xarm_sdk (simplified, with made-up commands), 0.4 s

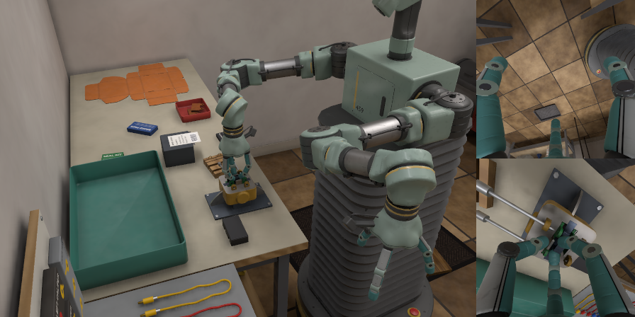R 502 -123 104, 0 2 -100, 10 100 2, 16, tips 0 -20 147, 13 5 148, -13 5 148. L 426 459 218, 0 0 -100, 0 -100 0, 142, tips 0 82 147, 71 -41 147, -71 -41 147. Base. Camera 942 894 903, -34 -76 -55, -90 43 -4
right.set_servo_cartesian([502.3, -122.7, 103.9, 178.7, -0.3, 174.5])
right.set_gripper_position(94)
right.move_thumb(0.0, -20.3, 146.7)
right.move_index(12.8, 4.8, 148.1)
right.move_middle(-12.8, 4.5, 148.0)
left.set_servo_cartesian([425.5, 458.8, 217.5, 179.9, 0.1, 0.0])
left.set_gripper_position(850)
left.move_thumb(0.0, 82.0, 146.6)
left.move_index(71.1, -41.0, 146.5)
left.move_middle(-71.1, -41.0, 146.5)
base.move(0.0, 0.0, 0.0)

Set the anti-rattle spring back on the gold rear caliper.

right.set_servo_cartesian([501.6, -126.0, 103.2, 178.7, -0.4, 174.5])
right.set_gripper_position(133)
right.move_thumb(0.0, -24.6, 146.7)
right.move_index(15.9, 6.2, 147.5)
right.move_middle(-16.0, 5.9, 147.5)
left.set_servo_cartesian([425.5, 458.7, 217.5, 179.9, 0.1, 0.0])
base.move(0.0, -0.1, 0.0)
